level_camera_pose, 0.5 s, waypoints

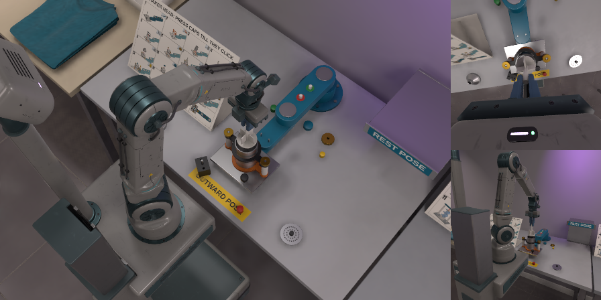R 29 1278 744, -1 100 0, 67 0 -74, 11. Base. Camera 1555, -2 89 46, 100 3 0
R507820436499600500567500426011 B500500500

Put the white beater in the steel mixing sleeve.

R507822436500600500567500426000
